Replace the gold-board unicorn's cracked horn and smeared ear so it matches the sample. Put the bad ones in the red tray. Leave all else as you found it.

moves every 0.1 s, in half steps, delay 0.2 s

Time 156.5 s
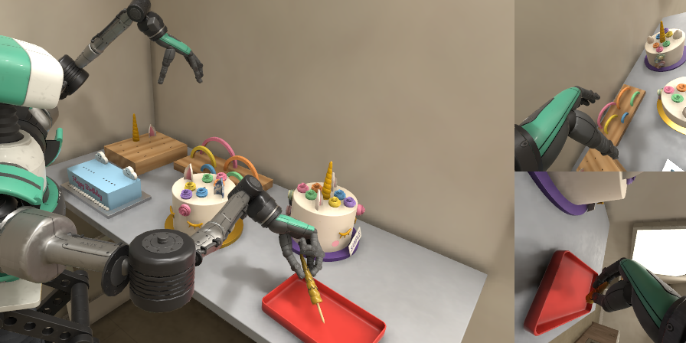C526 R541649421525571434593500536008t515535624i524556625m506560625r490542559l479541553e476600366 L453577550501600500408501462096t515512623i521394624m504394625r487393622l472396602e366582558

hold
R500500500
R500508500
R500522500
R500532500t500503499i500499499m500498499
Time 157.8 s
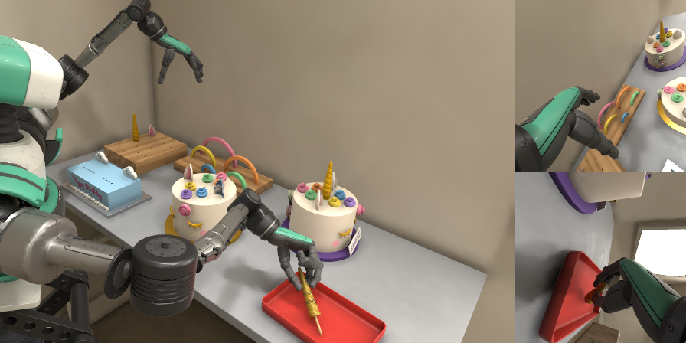C526 R541657421525571434593500536014t515532625i524559625m506563626r490542559l479541553e476603367 L453577550501600500408501462096t515512623i521394624m504394625r487393622l472396602e366582558

Rr500498503l501498503
Rr500500502l501499503
R499492498t500499500i500501501m500501500r500500502
R499474498i500501500
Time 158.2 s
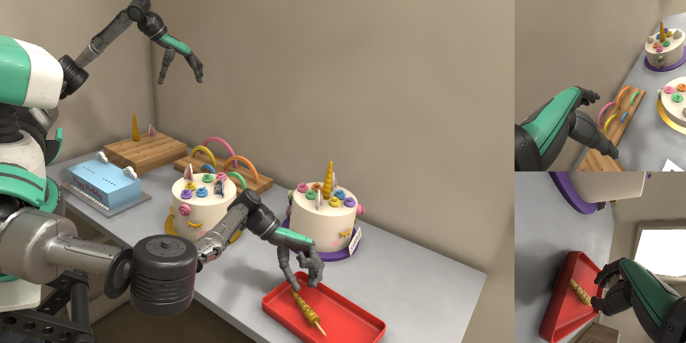C526 R541657421525571434593500536024t515527625i524566625m506567626r490541564l478539558e476603367 L453577550501600500408501462096t515512623i521394624m504394625r487393622l472396602e366582558

R495452503503498501500l500500501
R489432512509494504500
R478424525514490508500
R461426548519486512500
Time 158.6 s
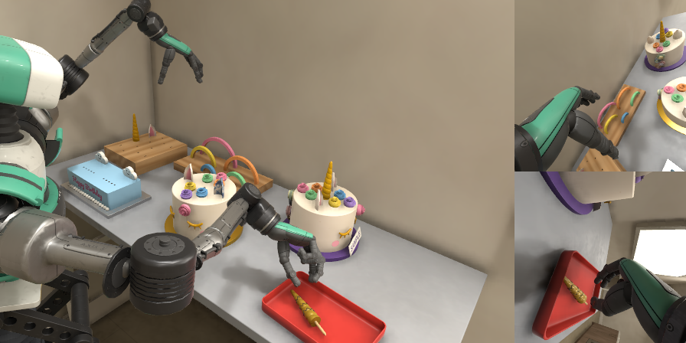C526 R541651422526571435593500537025t515527625i524567625m506567626r490541566l479539559e475601366 L453577550501600500408501462096t515512623i521394624m504394625r487393622l472396602e366582558

R448436563523482514500
R441448572523482514500
R439456576523482514500
R435460578523482514500
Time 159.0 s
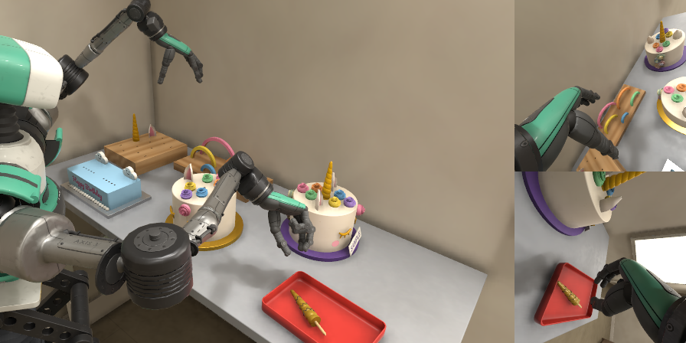C526 R533636431526581448589501546026t515526625i524567625m506567626r490541566l479539560e475596364 L453577550501600500408501462096t515512623i521394624m504394625r487393622l472396602e366582558

R435462578523482514500
R436464580523482514500
R436466580523482514500
R436468580523482514500
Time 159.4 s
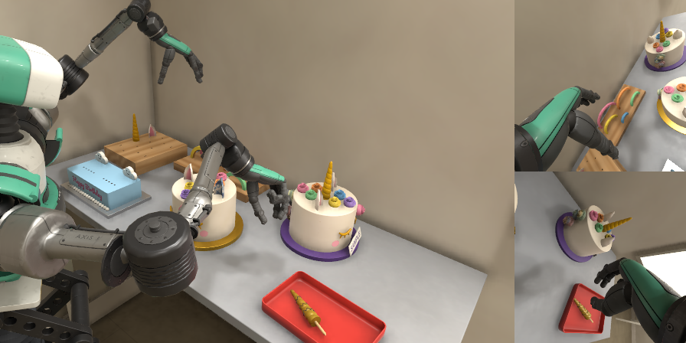C526 R519628449523591466581501558026t515526625i524567625m506567626r490541566l479539560e476594368 L453577550501600500408501462096t515512623i521394624m504394625r487393622l472396602e366582558

R436468580526482515500
R436470580526482515500
R438474579523484514500e505512535
R442484574522484512500
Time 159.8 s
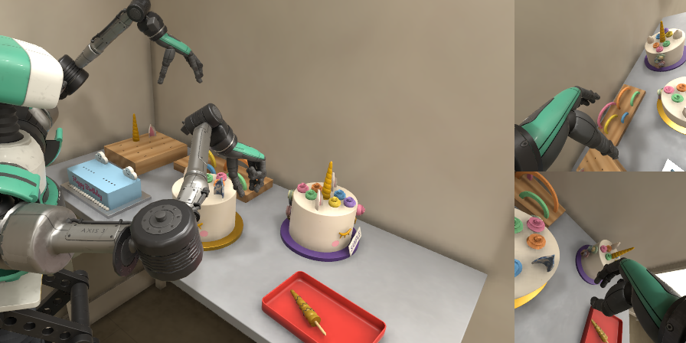C526 R506621467517597486573497569026t515526625i524567625m506567626r490541566l479539560e477593375 L453577550501600500408501462096t515512623i521394624m504394625r487393622l472396602e366582558

R449494562519486512500
R465508543514490508500
R482516523510494505500
R492510510
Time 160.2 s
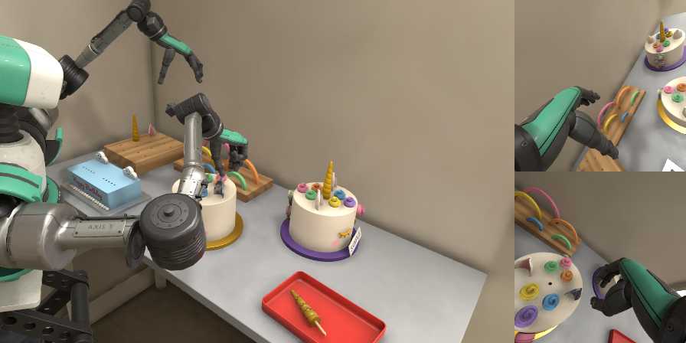C526 R493617484509600503565492576026t515526625i524567625m506567626r490541566l479539560e478595382 L453577550501600500408501462096t515512623i521394624m504394625r487393622l472396602e366582558

hold
hold
hold
hold
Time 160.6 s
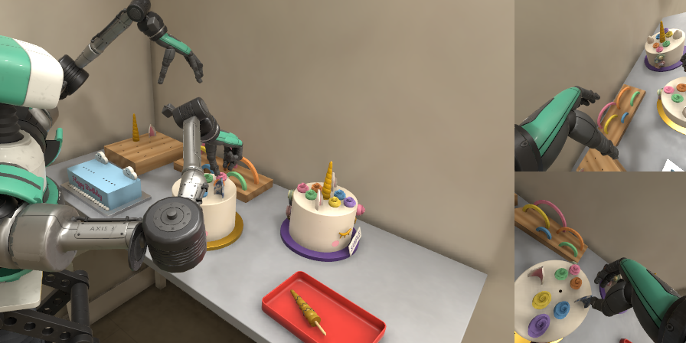C526 R490619487506600508563490577026t515526625i524567625m506567626r490541566l479539560e478597383 L453577550501600500408501462096t515512623i521394624m504394625r487393622l472396602e366582558

R500518496500498500500t500503500i500499500m500498500
R499536494i499500500m500498499
R498550497t501507499i499498500m500496499r500500498l500500498
R499554498t500504500i500496500m500495500r500499500l501500500
R500544500t500504500
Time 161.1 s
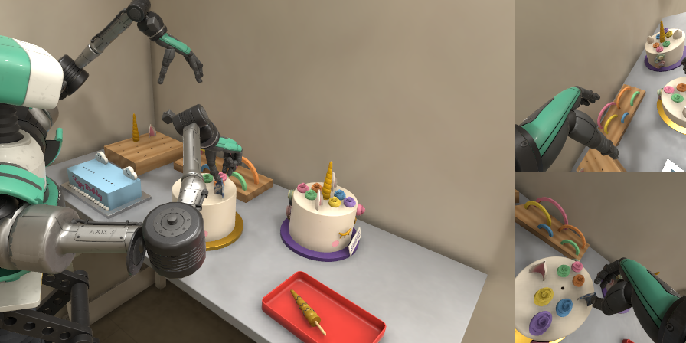C526 R490624486506600508562490578022t515529625i524567625m506566625r490541566l479539560e478599382 L453577550501600500408501462096t515512623i521394624m504394625r487393622l472396602e366582558

R500532500t500503500i500496500m500496500r500500501l500500501
R499516498t500504500i500496500m500495500
Rt500504500i500496500m500495500
Rt500504500i500496500m500495500
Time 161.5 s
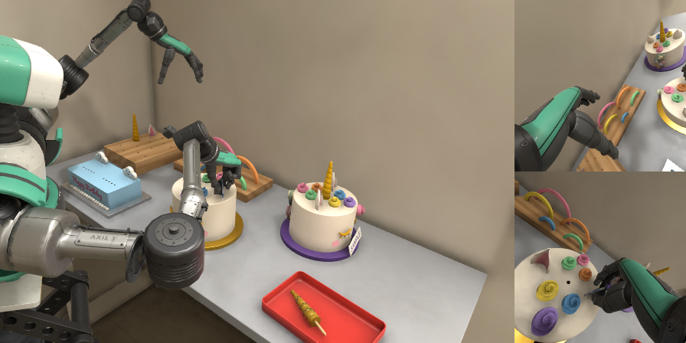C526 R490633486506600508562490578013t515534624i524562625m506561625r490540566l479539560e478603380 L453577550501600500408501462096t515512623i521394624m504394625r487393622l472396602e366582558

Rt500504500i500496500m500495500
Rt500504500i500496500m500495500
Ri500495500m500495500
Rt500499500i500495500m501500500
